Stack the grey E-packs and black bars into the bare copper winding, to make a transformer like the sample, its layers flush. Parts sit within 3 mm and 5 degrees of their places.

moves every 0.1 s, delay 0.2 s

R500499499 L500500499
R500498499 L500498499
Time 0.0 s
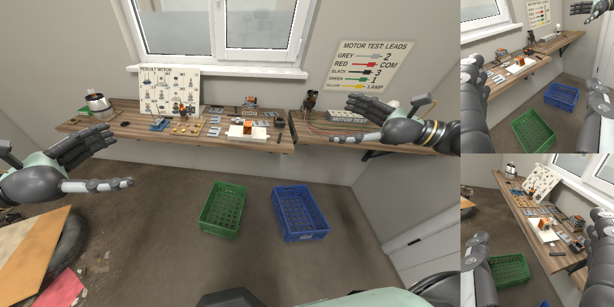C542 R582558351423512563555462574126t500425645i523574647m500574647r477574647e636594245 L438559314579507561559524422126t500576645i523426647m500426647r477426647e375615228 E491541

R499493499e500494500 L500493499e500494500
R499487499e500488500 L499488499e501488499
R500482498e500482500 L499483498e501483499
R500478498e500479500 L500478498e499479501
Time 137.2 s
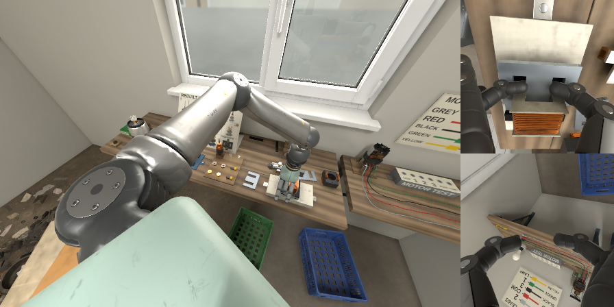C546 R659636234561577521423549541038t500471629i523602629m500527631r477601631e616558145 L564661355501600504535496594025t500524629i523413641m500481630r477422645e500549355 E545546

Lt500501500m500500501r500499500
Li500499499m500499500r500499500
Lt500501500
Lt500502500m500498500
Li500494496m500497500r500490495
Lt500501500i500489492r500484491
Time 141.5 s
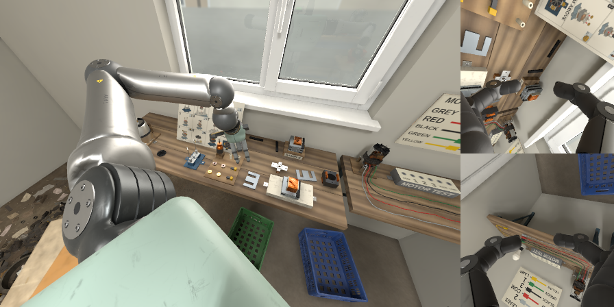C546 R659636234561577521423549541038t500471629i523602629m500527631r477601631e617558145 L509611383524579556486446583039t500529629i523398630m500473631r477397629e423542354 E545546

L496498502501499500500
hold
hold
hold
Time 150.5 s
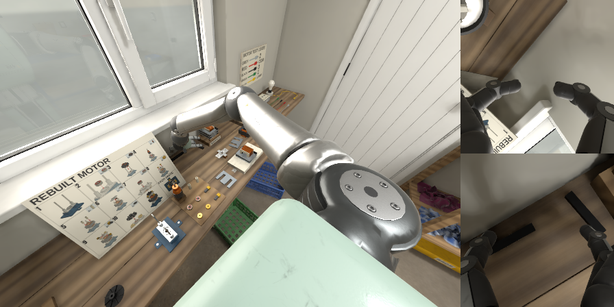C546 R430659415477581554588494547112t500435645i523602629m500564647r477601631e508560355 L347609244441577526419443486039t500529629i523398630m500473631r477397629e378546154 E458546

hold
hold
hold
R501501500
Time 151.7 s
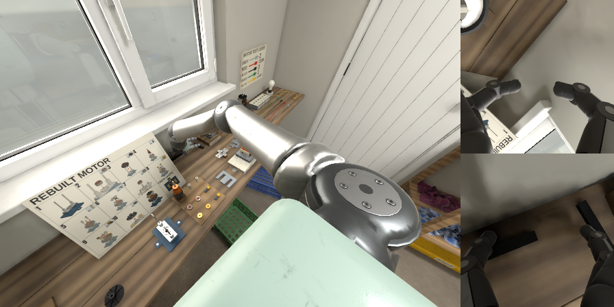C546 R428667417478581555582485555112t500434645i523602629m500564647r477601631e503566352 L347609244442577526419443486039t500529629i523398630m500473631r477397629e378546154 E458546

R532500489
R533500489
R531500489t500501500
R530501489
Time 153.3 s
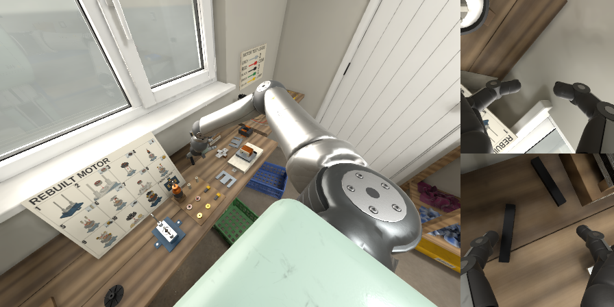C546 R454661407478581554584488552101t500440645i523602629m500558647r477601631e531557361 L347608244441577526419443486039t500529629i523398630m500473631r477397629e378546154 E458546

R498492497489525513500t500506500m500489495
R499494497489525513500t500507500m500488490
R499496497489526512500t500508499m500489487
R499498497490526511500t500509496m500490489
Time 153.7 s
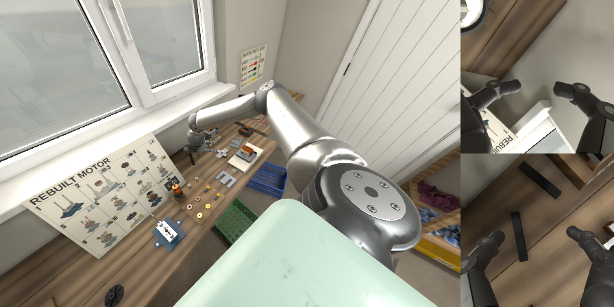C546 R453657406481585549597508523079t500447645i523602629m500544645r477601631e532558361 L347609244441577526419443486039t500529629i523398630m500473631r477397629e378546154 E458546

R498500496490527511500t500509492m500490493
R498503497490527510500t500509490m500490497
R498505497490528510500t500509487m500491499
R498505497491528510500t500509491m500495500
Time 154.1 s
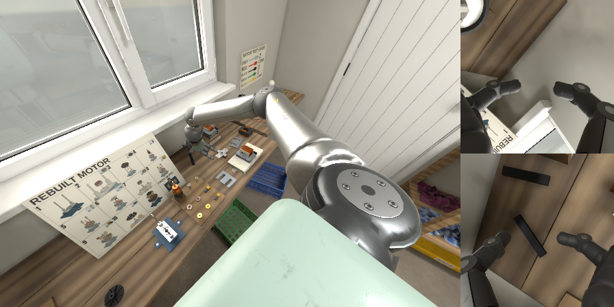C546 R452656405484589542595526481056t500457642i523602629m500530632r477601631e531561361 L347609244441577526419443486039t500529629i523398630m500473631r477397629e378546154 E458546

R498504496491527509500t500508494m500496500
R499504496491527508500t500507498m500498500
R499503497492528508500t500506500
R498504497492529507500t500506501e486507496
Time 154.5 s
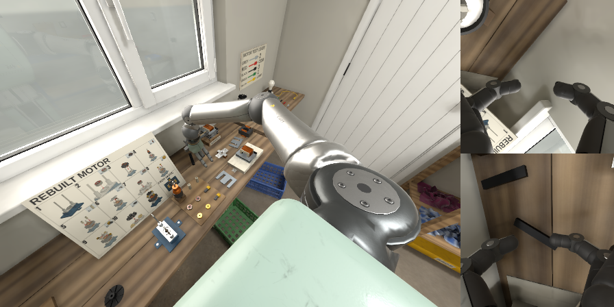C546 R451659404487593535573533440036t500469629i523602629m500522631r477601631e528566360 L347609244441577526419443486039t500529629i523398630m500473631r477397629e378546154 E458546

R498503497492528507500t500504500i500500501m500498499r500501499e485502497
R498503496492528507500t500505499i500498502m500493497r500499501
R499502497492529506500t500501500i500500501m500501500r500501498
R498503496492530504500t500501500m500499500
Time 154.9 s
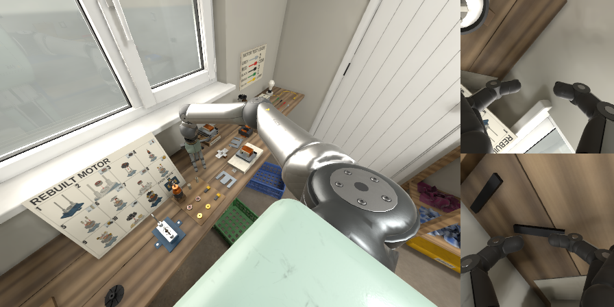C546 R449661402490596527537529412028t500475629i523602629m500521631r477601631e523568359 L347609244441577526419443486039t500529629i523398630m500473631r477397629e378546154 E458546

R498503496493530503500i500501499m500504502r500503497
R498503496493529504500m500502501r500502498
R499503497493529504500
R499503497493529503500
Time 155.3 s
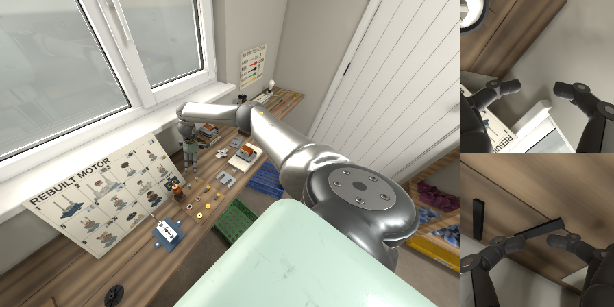C546 R448662401494598520492519402025t500477629i523602629m500519630r477599632e517571357 L347609244441577526419443486039t500529629i523398630m500473631r477397629e378546154 E458546

R499503496493530502500
R499503496494530501500r500503498
R498503496495530500500
R499503496495529499500r500504496
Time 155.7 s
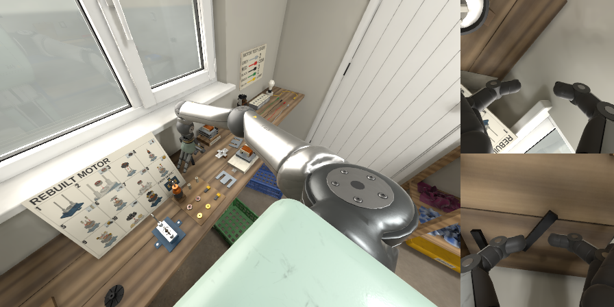C546 R447664400496599511449508414026t500477629i523602629m500521631r477598633e510574354 L347609244441577526419443486039t500529629i523398630m500473631r477397629e378546154 E458546

R499503496495523500500r500503497
R500502496496517500500
R502503496497515500500
R500502498499513500500
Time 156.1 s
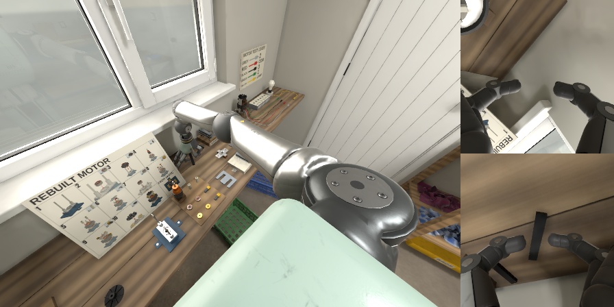C546 R446666398499600504419502442026t500477628i523602629m500521631r477601630e499574349 L347609244441577526419443486039t500529629i523398630m500473631r477397629e378546154 E458546

R500506500500510500500e485503488 Le499499502
R502507499499506500500e493500493
Re498500497
hold
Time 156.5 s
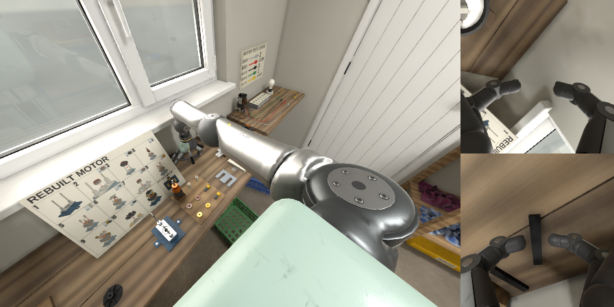C546 R444666399499600502409500458026t500477628i523602629m500521631r477602629e489573343 L348607244442577526419443486039t500529629i523398630m500473631r477397629e378545154 E458546

R504501497
R503499498
hold
hold
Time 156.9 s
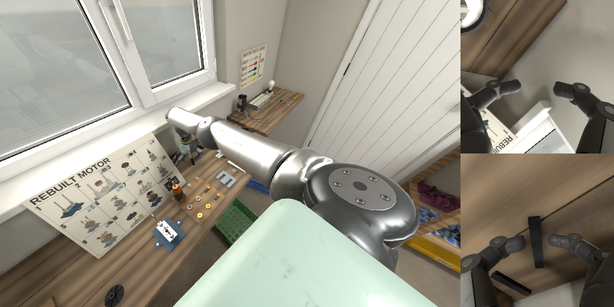C546 R445669398500600500408500460026t500477628i523602629m500521631r477602629e489574342 L347609244442577526419443486039t500529629i523398630m500473631r477397629e378546154 E458546

R503501498500499499500
R503504498501499498500
R502508498
R503511498
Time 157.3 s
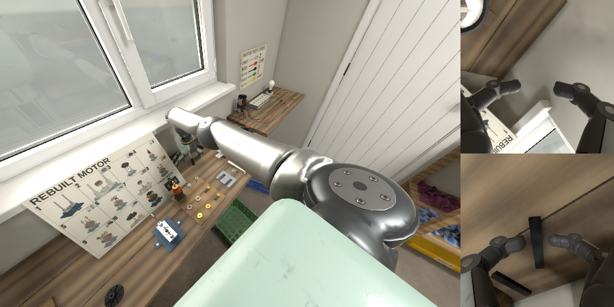C546 R445670398501600500408501460026t500477628i523602629m500521631r477602629e489575342 L347609244441577526419443486039t500529629i523398630m500473631r477397629e378546154 E458546

R503507498
hold
hold
hold
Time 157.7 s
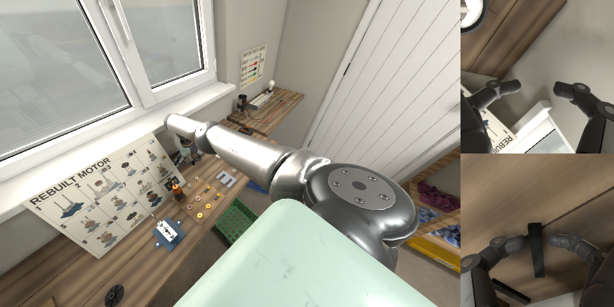C546 R446674398502600501409502459026t500477628i523602629m500521631r477602629e488577340 L347609244442577526419443486039t500529629i523398630m500473631r477397629e378546154 E458546

hold
hold
R504499498
hold
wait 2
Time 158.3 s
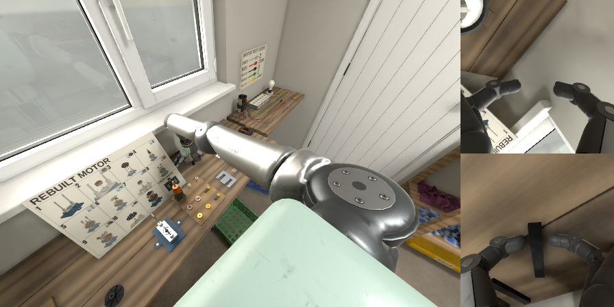C546 R446673398502600501409502459026t500477628i523602629m500521631r477602629e488577340 L347609244442577526419443486039t500529629i523398630m500473631r477397629e378546154 E458546

R502499498
R501500499
R501501499t500503501m500496500
R502501499t500505500m500495500
